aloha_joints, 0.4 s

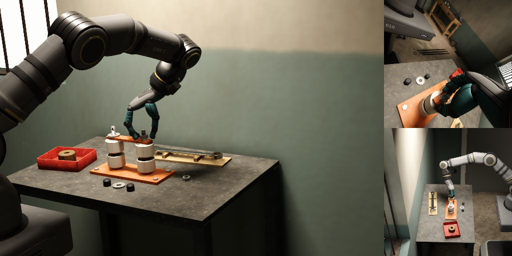R joints 33 48 29 67 10 88 -121, 504 -44 905, 1 0 -100, -34 94 -1, 26, tips 12 20 105, 20 58 105, 5 59 105. Torso joints 493. Base. Camera -609 -860 1319, 82 50 -28, 51 -86 -6
[0.575, 0.837, 0.512, 1.164, 0.182, 1.534, -2.108, 0.32, 0.012, 0.020, 0.105, 0.020, 0.058, 0.105, 0.005, 0.059, 0.105, 0.493, 0.000, 0.000, 0.000]

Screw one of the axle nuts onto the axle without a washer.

[0.490, 0.947, 0.525, 0.975, 0.055, 1.739, -2.281, 0.32, 0.012, 0.019, 0.105, 0.020, 0.058, 0.105, 0.005, 0.059, 0.105, 0.493, 0.000, 0.000, 0.000]
